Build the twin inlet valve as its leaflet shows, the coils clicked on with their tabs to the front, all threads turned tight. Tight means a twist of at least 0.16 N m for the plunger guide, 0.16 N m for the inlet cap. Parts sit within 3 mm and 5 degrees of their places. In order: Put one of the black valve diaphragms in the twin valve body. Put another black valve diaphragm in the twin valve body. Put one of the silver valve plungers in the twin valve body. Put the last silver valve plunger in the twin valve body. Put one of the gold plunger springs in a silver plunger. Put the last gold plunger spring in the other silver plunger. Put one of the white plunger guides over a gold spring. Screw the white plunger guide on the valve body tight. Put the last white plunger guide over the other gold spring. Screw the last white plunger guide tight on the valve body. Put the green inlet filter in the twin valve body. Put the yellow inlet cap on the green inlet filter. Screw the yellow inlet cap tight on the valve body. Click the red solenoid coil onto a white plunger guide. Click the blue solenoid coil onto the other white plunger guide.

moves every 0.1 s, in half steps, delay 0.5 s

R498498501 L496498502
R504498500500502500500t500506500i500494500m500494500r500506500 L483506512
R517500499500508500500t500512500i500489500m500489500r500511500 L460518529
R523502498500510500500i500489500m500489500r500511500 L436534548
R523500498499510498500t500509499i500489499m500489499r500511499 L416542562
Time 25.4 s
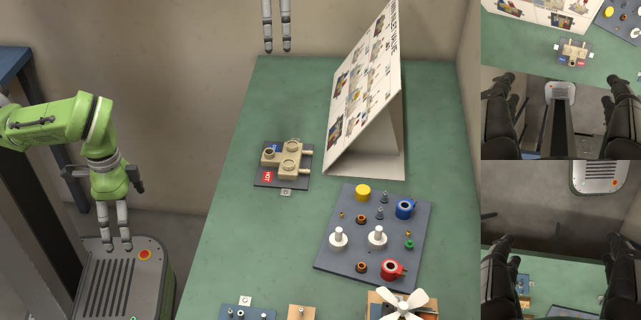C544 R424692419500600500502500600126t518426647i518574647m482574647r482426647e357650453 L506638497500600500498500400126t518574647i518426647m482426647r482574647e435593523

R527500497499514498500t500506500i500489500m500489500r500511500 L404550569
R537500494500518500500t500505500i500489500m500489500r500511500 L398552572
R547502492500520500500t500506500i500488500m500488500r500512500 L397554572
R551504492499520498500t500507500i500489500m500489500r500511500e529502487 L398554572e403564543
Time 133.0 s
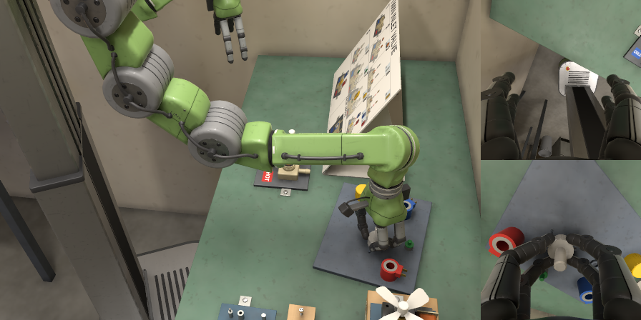C544 R550718416500600500469500595014t520485645i518515645m482515645r482486645e474653431 L477678553500600500524500403126t518574647i518426647m482426647r482574647e407640533

R493412505500492502500
R483418523500462502500
R470438541500430502500
R460464553500410500500
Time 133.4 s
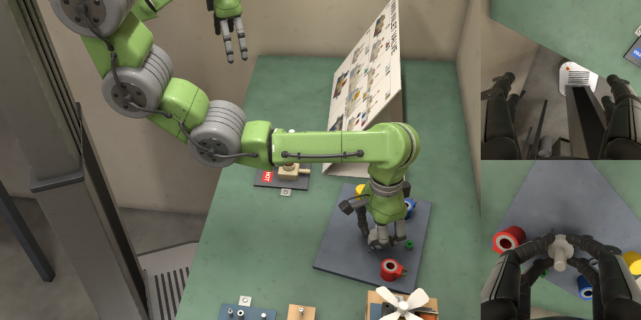C544 R550715416501600500469500595014t520485645i518515645m482515645r482486645e474653431 L477678553500600500524500403126t518574647i518426647m482426647r482574647e407640533

R456486557500402500500
R455498560498400502500
R457498559498400502500
R456500557500398502500
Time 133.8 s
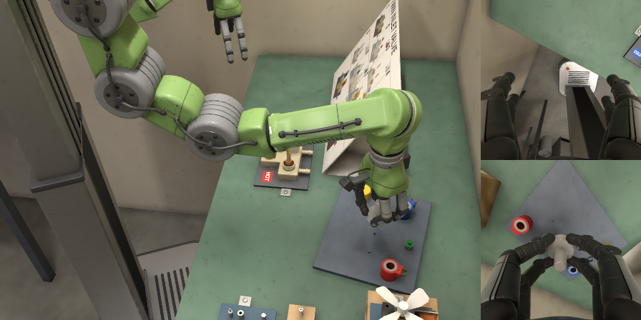C544 R548698419501600500452500588014t520485645i518515645m482515645r482486645e473649432 L477678553500600500524500403126t518574647i518426647m482426647r482574647e407640533

R456500557502398502500
R456500557502400500500
R456500557500400500500
R456500557500400500500
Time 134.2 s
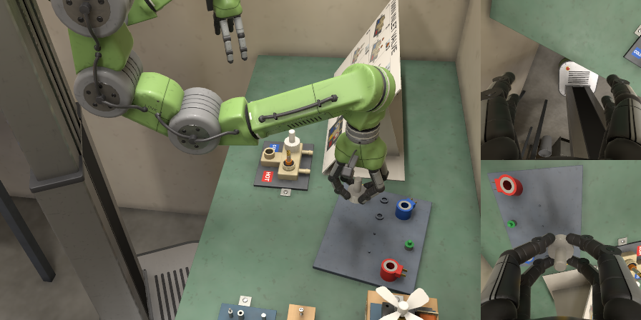C544 R539695431500600499406501535014t520485645i518515645m482515645r482486645e465649437 L477678553500600500524500403126t518574647i518426647m482426647r482574647e407640534

R456498557500400502500
R456498557500400502500
R458500557502400502500
R458500555502400500500
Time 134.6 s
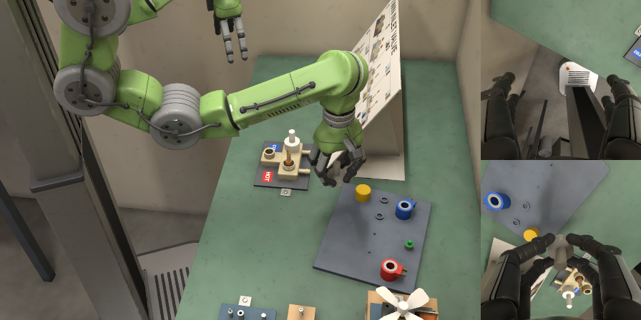C544 R530695443501600500408500462014t520485645i518515645m482515645r482486645e455648440 L477678553500600500524500403126t518574647i518426647m482426647r482574647e407640534

R456500555502400500500t498515494i501480492m501479491r501520491
R456500555500402500500i501480492m501479491r501520491
R460500553500408500500i501480492m501479491r501520491
R470508541502428502500i501480491m501479490r501520491
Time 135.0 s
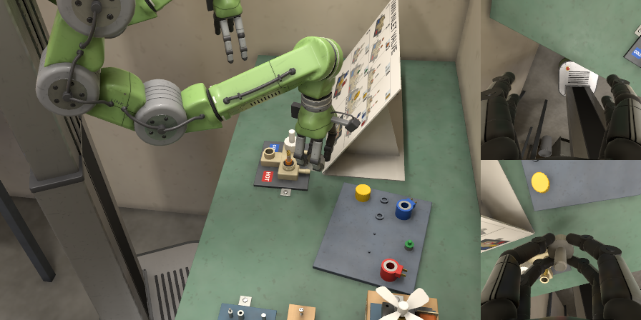C544 R520695457500600500467500406014t520485645i518515645m482515645r482486645e446645441 L477678553500600500524500403126t518574647i518426647m482426647r482574647e407640534

R480518525502452502500i501480491m501479491r501520491e491486497 Le500502500
R490514512500476500500i501480491m501479491r501520491
Ri501480491m501479491r501519491
R498500498502500500500i501480491m501479491r501519491
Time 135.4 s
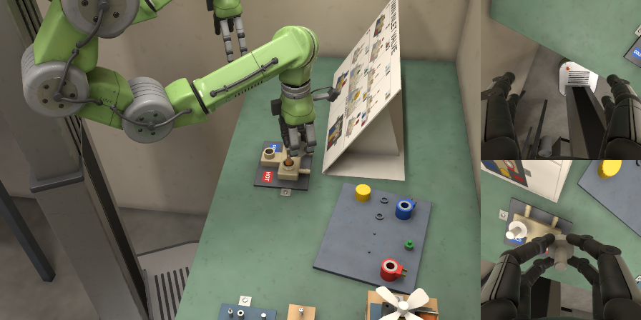C544 R511695469501600499537499407015t519485646i518515645m482515645r482486645e440643441 L477678553500600500524500403126t518574647i518426647m482426647r482574647e407640534

Ri501480491m501479490r501519491
Ri502480491m502479490r502519491
R498500500i502480491m502479490r502519491e502512502
R498506500500492500500i502480491m502479491r502519491
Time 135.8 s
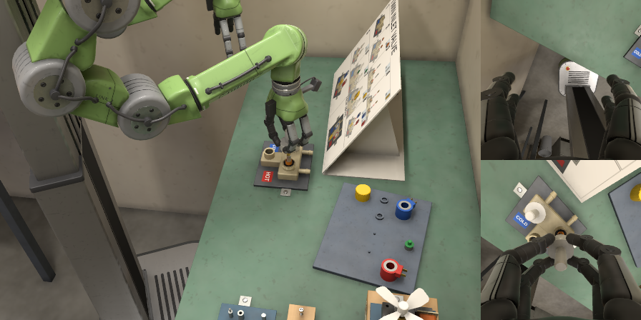C544 R509698473500600499557499418015t519485646i518515645m482515645r482486645e439641441 L477678553500600500524500403126t518574647i518426647m482426647r482574647e407640534

R498510498500482500500i502480491m502479491r502519491
R500512498500476500500i502480491m502479491r502519491
R498518498500476500500i502480491m502479491r502519492
R498522500502482500500t499515493i502480491m502479491r502519492
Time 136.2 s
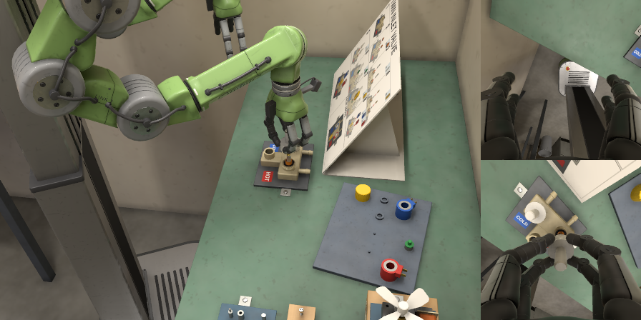C544 R509698473500600500557500418015t519485646i518515645m482515645r482486645e439642440 L477678553500600500524500403126t518574647i518426647m482426647r482574647e407640534

R498526500i502480491m502479491r502519492
R498524500500498500500i502480491m502479491r502519491
R498518498i502480491m502479491r502519491
Ri502480491m502479491r502519491
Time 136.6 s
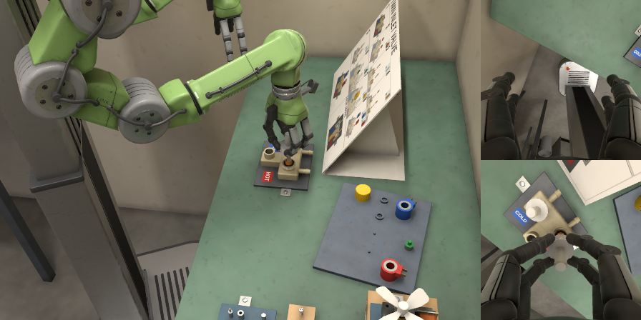C544 R509701473500600500569500428015t519485646i518515645m482515645r482486645e439643440 L477678553500600500524500403126t518574647i518426647m482426647r482574647e407640534

R500502500i502480491m502479490r502519491
Ri502480491m502479490r502519491
Ri502480491m502479490r502519491
R498500498i502480491m502479491r502519492
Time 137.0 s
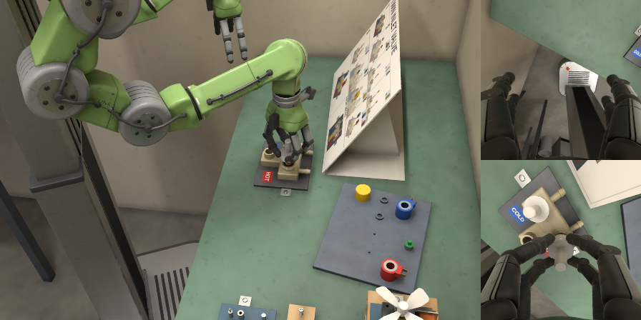C544 R508706473499600500572501430014t519485645i518515645m482515645r482486645e438645440 L477678553500600500524500403126t518574647i518426647m482426647r482574647e407640534

R498508498i502480491m502479491r502519491
R498516498i502480491m502479491r502519491
R498520500i502480491m502479491r502519492
R500518500500504498500i502480491m502479491r502519492
R498512500500524500500i502480491m502479491r502519492
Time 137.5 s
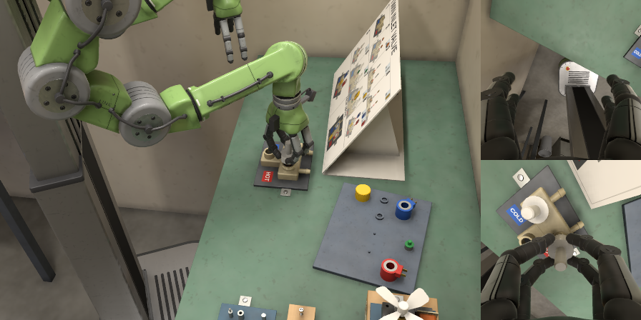C544 R508707473500600501572501430014t519485645i518515645m482515645r482486645e439645440 L477678553500600500524500403126t518574647i518426647m482426647r482574647e407640534

R498502500500550500500i502480491m502479490r502519491
R498502498500580500500i502480491m502479490r502519491
R498502498500602500500i502480491m502479490r502519491
R498502500500610500500i502480491m502479491r502519491
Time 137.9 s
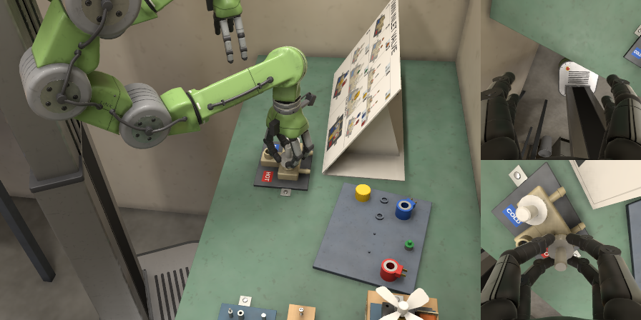C544 R508711473500600500571500430014t519485645i518515645m482515645r482486645e438647440 L477678553500600500524500403126t518574647i518426647m482426647r482574647e407640534

R498502500500612500500i502480491m502479491r502519491
R498502500500614500500i502480491m502479491r502519492
R498502500500614500500i502480491m502479491r502519492
R498502500500612500500i502480491m502479491r502519492
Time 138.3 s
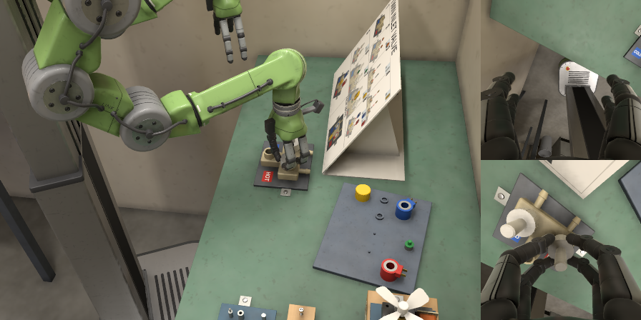C544 R508711473500600501535501406014t519485645i518515645m482515645r482486645e438648440 L477678553500600500524500403126t518574647i518426647m482426647r482574647e407640534

R498502500500612500500i502480491m502479491r502519492
R500502500500614500500i502480491m502479491r502519492
R500502500500612500500i502480491m502479491r502519492
R500502498500612500500i502480491m502479491r502519492
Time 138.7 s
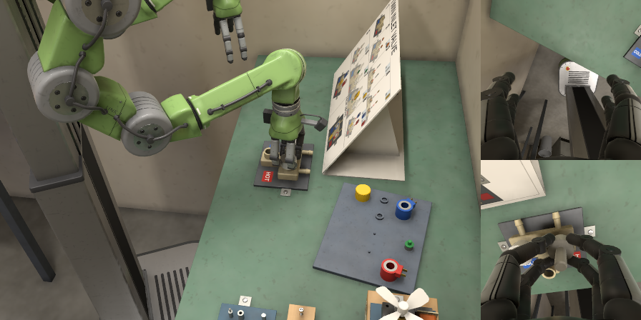C544 R508711473501600500454501411014t519485645i518515645m482515645r482486645e438651440 L477678553500600500524500403126t518574647i518426647m482426647r482574647e407640534

R500502498500612502500i502480491m502479491r502519492
R500502498500614502500i502480491m502479491r502519491
R500502498500614500500i502480491m502479491r502519492
R500502498500612500500i502480491m502479490r502519491
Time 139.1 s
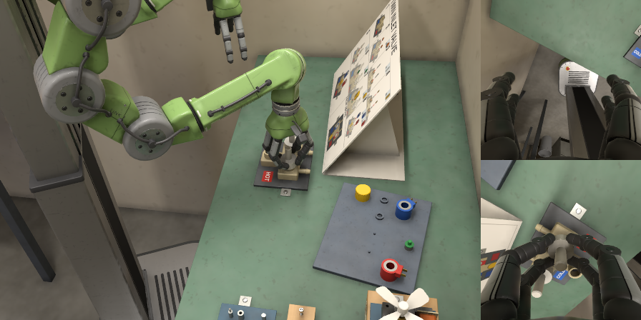C544 R508711473501600500401501483014t519485645i518515645m482515645r482486645e438654440 L477678553500600500524500403126t518574647i518426647m482426647r482574647e407640534

R500500498500612500500t498515493i502480491m502479491r502519492
R500500498500612502500i502480491m502479491r503519492
R500502498500612502500i503480491m503479490r503519491
R500502500500614500500i503480491m503479490r503519491
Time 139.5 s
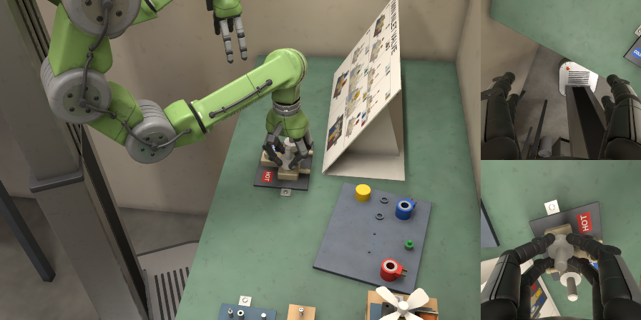C544 R509711473500600500421500562014t519485645i518515645m482515645r482486645e439657441 L477678553500600500524500403126t518574647i518426647m482426647r482574647e407640534

R498500500500612500500i503480491m503479491r503519492
R500500498500612500500i503480491m503479491r503519492
R500500498500612500500i503480491m503479491r503519492
R500500498500614500500i503480491m503479491r503519492
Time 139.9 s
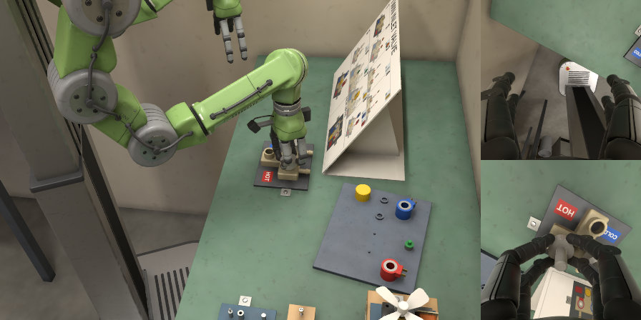C544 R509711473499600500492500600015t519485645i518515645m482515645r482486645e440659441 L477678553500600500524500403126t518574647i518426647m482426647r482574647e407640534

R500500498500610500500i503480491m503479491r503519492
R500500498500598500500i503480491m503479491r503519492
R500500498500580500500i503480491m503479491r503519491
R500500498502548500500i503480491m503479490r503519491
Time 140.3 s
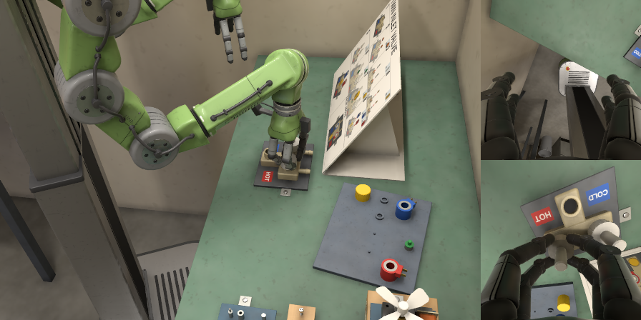C544 R509711473499600500560500580015t519485645i518515645m482515645r482486645e440661441 L477678553500600500524500403126t518574647i518426647m482426647r482574647e407640534

Ri503480491m503479491r503519491
R500500498500502500500i503480491m503479491r503519491
Ri503480491m503479491r503519491
Ri503480491m503480491r503519491
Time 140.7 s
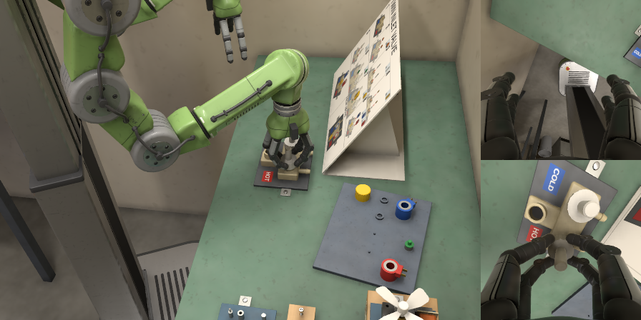C544 R509711473499600500599501517015t519485645i518515645m482515645r482486645e440663441 L477678553500600500524500403126t518574647i518426647m482426647r482574647e407640534

Rt499512495i502485494m502484494r502514494
Rt500504498i501495498m501494498r501505498
Rt500499500i500501500m500501500r500499500
Rt500499500i500501500m500501500r500499500
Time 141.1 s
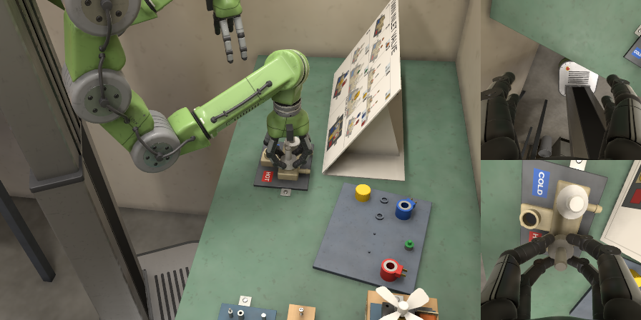C544 R509711473499600500600501503015t519484645i518515645m482515645r482486645e440663441 L477678553500600500524500403126t518574647i518426647m482426647r482574647e407640534

R498502498500494500500t500499500i500502500m500502500r500499500
R498500500500472500500t500498500i500502500m500502500r500499500
R498498500500446500500i500502500m500502500r500498500
R498498500500416500500i500502500m500502500
R498498500500392498500i500501500m500501500
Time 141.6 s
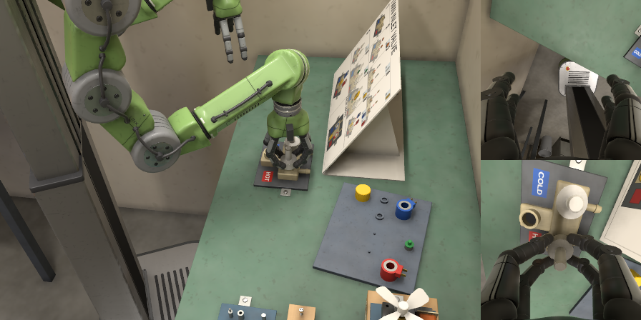C544 R509711473499600500600501503018t519482646i518516645m482516646r482484646e440663441 L477678553500600500524500403126t518574647i518426647m482426647r482574647e407640534

R498496500500382498500
R498496498500380500500
R500498500500380500500t500499500i500501500m500502500r500498500
R498500500500382500500
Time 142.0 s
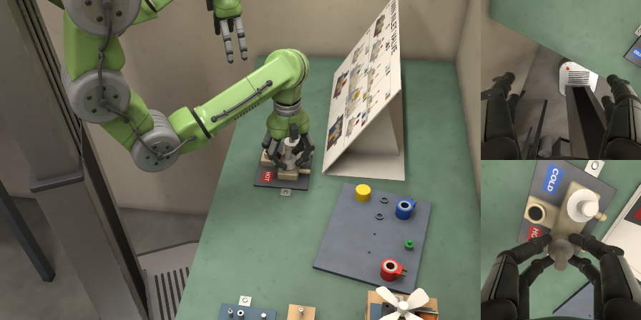C544 R509711473499600500592501539023t519480646i518519646m482518646r482481646e440662441 L477678553500600500524500403126t518574647i518426647m482426647r482574647e407640534

R498498500500382500500
R498498498500380500500i500501501r500498501
R500498498500380500500t499499501i500501501m500501501
R498500498500380500500
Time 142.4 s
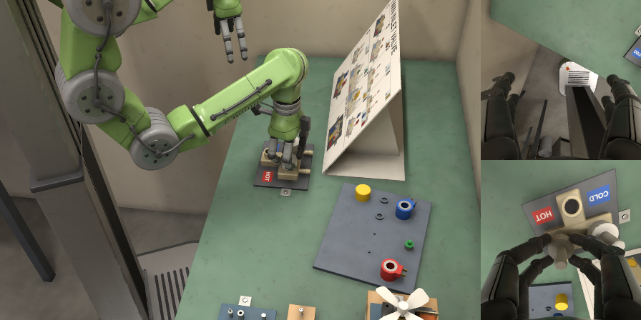C544 R509711473500600500539500592024t519480646i518520646m482519646r482481646e440661441 L477678553500600500524500403126t518574647i518426647m482426647r482574647e407640534

R498500500500380500500
R498500500500382500500
R498498500500382500500
R498498498502380500500
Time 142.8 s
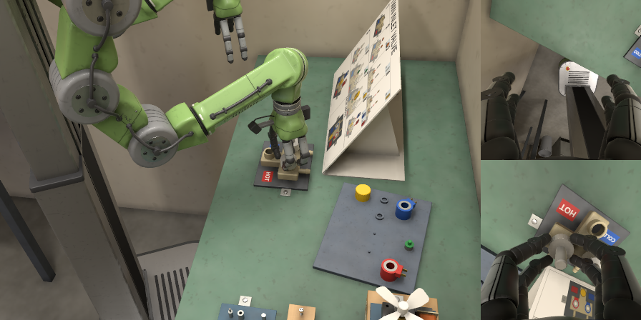C544 R509711473500600500444500583026t519479646i518521646m482521646r482479646e439659441 L477678553500600500524500403126t518574647i518426647m482426647r482574647e407640534

R498498498502380500500
R498500500500382500500
R498500500500382498500
R500498500500384498500
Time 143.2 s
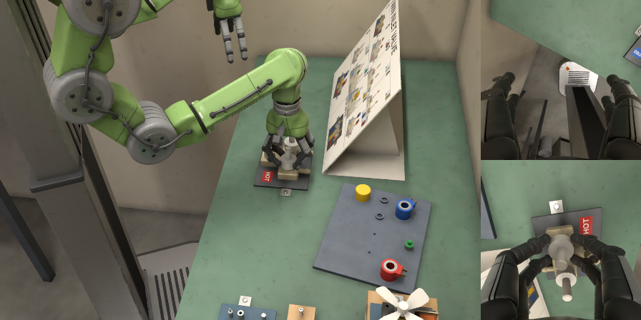C544 R509711473500600500402500521027t518478647i518522647m482522647r482478647e439657441 L477678553500600500524500403126t518574647i518426647m482426647r482574647e407640534

R498498498500394500500
R498498498500414500500
R498500498500450500500
R500500500500482500500
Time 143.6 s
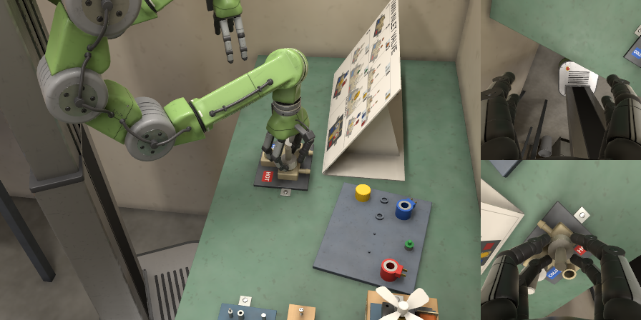C544 R509711473500600500429500430027t518478647i518522647m482522647r482478647e439654441 L477678553500600500524500403126t518574647i518426647m482426647r482574647e407640534

hold
hold
Rt500503500i500497500m500497500r500503500
Rt500506500i500495500m500494500r500505500
